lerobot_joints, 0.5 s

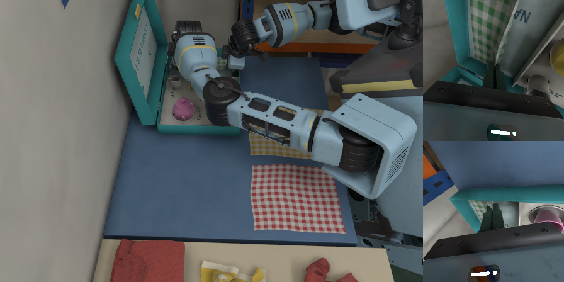R joints 127 -10 -96 56 -112 83 22, 653 72 32, 42 -14 -90, -64 66 -40, 2. L joints 121 22 -82 53 73 -65 -101, 782 195 35, 45 -10 -89, -63 67 -40, 2. Torso joints 256. Base. Camera -137 907 948, 48 -46 -75, -69 -72 0
{"right_j1.pos": 126.8, "right_j2.pos": -9.6, "right_j3.pos": -96.3, "right_j4.pos": 56.3, "right_j5.pos": -112.2, "right_j6.pos": 82.7, "right_j7.pos": 22.0, "right_grip.pos": 2, "left_j1.pos": 120.6, "left_j2.pos": 21.6, "left_j3.pos": -82.1, "left_j4.pos": 52.6, "left_j5.pos": 73.3, "left_j6.pos": -65.4, "left_j7.pos": -101.0, "left_grip.pos": 2, "t1.pos": 256.4, "forward.pos": 0.0, "left.pos": 0.0, "turn_left.pos": 0.0}

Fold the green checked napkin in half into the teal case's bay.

{"right_j1.pos": 125.8, "right_j2.pos": -9.7, "right_j3.pos": -95.9, "right_j4.pos": 56.1, "right_j5.pos": -111.8, "right_j6.pos": 82.0, "right_j7.pos": 22.1, "right_grip.pos": 0, "left_j1.pos": 120.1, "left_j2.pos": 21.5, "left_j3.pos": -82.7, "left_j4.pos": 52.8, "left_j5.pos": 72.6, "left_j6.pos": -66.1, "left_j7.pos": -100.9, "left_grip.pos": 1, "t1.pos": 256.4, "forward.pos": -0.1, "left.pos": 0.0, "turn_left.pos": 0.0}
